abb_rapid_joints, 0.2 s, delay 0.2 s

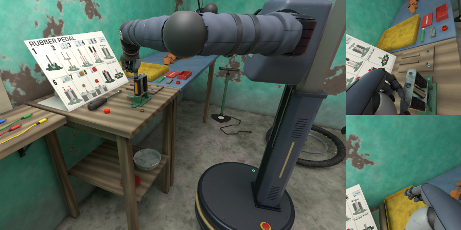R joints 27 52 0 139 35 -90 103, 511 -287 1089, 65 50 -57, 64 -76 7, 96, tips 15 -12 123, 21 106 124, 4 106 125, -13 107 122, -28 104 102. L joints 92 40 -97 90 103 -49 -19, 580 100 916, 0 0 -100, -43 90 0, 1, tips 17 -34 106, 19 -55 108, 6 -45 63, -10 -43 55, -22 -42 51. Torso joints 632. Base. Camera 271 870 1190, 16 -86 -48, -98 -20 3
T_ROB_R: MoveAbsJ [27.2,52.5,-0.4,139.5,35.3,-89.7,103.0], vmax, fine, tool0;
T_ROB_R: g_MoveTo 96.0;
T_ROB_R: Set_thumb [14.9,-12.0,123.1];
T_ROB_R: Set_index [21.1,105.7,124.2];
T_ROB_R: Set_middle [3.9,106.3,125.3];
T_ROB_R: Set_ring [-12.5,106.7,121.6];
T_ROB_R: Set_little [-28.2,104.4,102.2];
T_ROB_L: MoveAbsJ [92.1,40.4,-96.5,90.5,102.7,-49.4,-19.1], vmax, fine, tool0;
T_ROB_L: g_MoveTo 0.6;
T_ROB_L: Set_thumb [17.4,-34.3,106.0];
T_ROB_L: Set_index [18.7,-55.3,108.1];
T_ROB_L: Set_middle [6.3,-44.6,62.9];
T_ROB_L: Set_ring [-10.4,-43.3,55.4];
T_ROB_L: Set_little [-21.9,-41.9,50.5];
Set_torso [631.8];
Set_base [0.0,0.0,0.0];

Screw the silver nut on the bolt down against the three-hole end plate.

T_ROB_R: MoveAbsJ [26.9,52.4,-0.3,139.5,35.1,-89.5,102.9], vmax, fine, tool0;
T_ROB_L: MoveAbsJ [96.3,41.2,-102.1,102.2,71.5,-50.0,37.1], vmax, fine, tool0;
T_ROB_L: g_MoveTo 4.9;
T_ROB_L: Set_thumb [17.6,-32.8,105.2];
T_ROB_L: Set_index [18.7,-59.3,108.1];
T_ROB_L: Set_middle [6.3,-44.6,62.8];
T_ROB_L: Set_ring [-10.6,-43.7,55.2];
T_ROB_L: Set_little [-21.5,-41.9,50.5];
Set_torso [633.0];
Set_base [0.2,0.0,0.0];
